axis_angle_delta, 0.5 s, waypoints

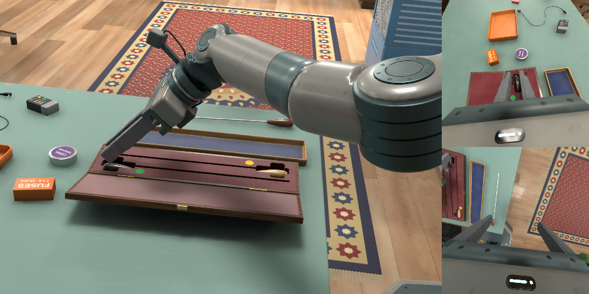R 644 -246 278, 0 0 -100, 0 -100 0, 128. L 826 104 53, 69 -6 -73, -8 -100 0, 22. Camera 656 907 531, -1 -87 -50, -100 -2 6

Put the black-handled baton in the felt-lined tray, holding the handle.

right position: 0.0 0.0 0.0; rotation: -0.40 -0.92 -0.05 0.1
left position: 0.1 -0.1 -2.6; rotation: -0.07 -0.83 -0.55 0.1
